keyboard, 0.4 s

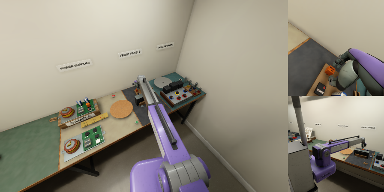R -84 752 869, 0 100 0, -40 0 92, 32, tips 15 24 121, 23 70 123, 7 71 122, -9 32 78, -18 32 70. Base. Camera 836, 0 72 70, 100 0 0

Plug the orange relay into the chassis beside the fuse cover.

> f1 w1 z2 thumb -1 -9 3 index 1 6 1 middle 0 5 2 ring 0 0 3 little 0 0 2
